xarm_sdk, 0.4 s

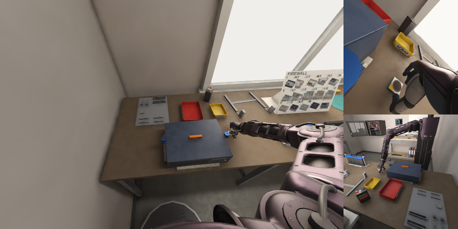R 466 -488 14, 0 0 -100, 96 -29 0, 32, tips 13 9 91, 13 70 91, 5 36 63, -8 34 56, -18 33 50. Base. Head -12 48. Camera 127 -20 662, 66 -14 -74, -21 -98 0
arm.set_servo_cartesian([465.9, -487.6, 14.0, 179.9, 0.0, 73.2])
arm.set_gripper_position(333)
arm.move_thumb(13.2, 8.8, 91.3)
arm.move_index(12.8, 69.8, 91.0)
arm.move_middle(4.8, 36.2, 62.7)
arm.move_ring(-8.2, 34.0, 55.5)
arm.move_little(-17.6, 33.3, 49.7)
base.move(0.0, 0.0, 0.0)
head.move(-12.1, 47.9)

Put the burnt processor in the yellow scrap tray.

arm.set_servo_cartesian([465.6, -488.0, -0.3, 179.9, -0.2, 73.7])
arm.set_gripper_position(338)
arm.move_thumb(13.1, 8.3, 91.5)
arm.move_index(12.8, 69.9, 90.9)
arm.move_middle(4.8, 36.2, 62.6)
arm.move_ring(-8.3, 34.0, 55.9)
arm.move_little(-18.2, 33.4, 49.0)
base.move(-0.1, 0.0, 0.0)
